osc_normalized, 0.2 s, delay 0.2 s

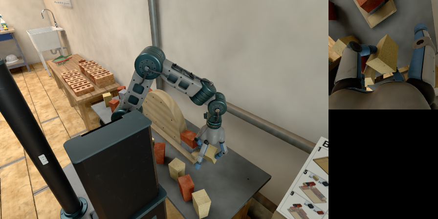R -170 -403 151, 4 2 -100, -97 -23 -5, 51, tips 0 -34 156, 104 0 153, 0 36 157, -104 0 153. Base. Camera -572 113 821, 68 -48 -56, -61 -79 -7

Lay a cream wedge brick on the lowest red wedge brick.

[0.095, -0.059, 0.089, -0.173, -0.106, 0.308, 0.54, 0.000, 0.000, 0.000, 0.000, 0.000, 0.000, 0.000, 0.000, 0.000, 0.016, 0.000, 0.007, 0.000, 0.000, 0.000]
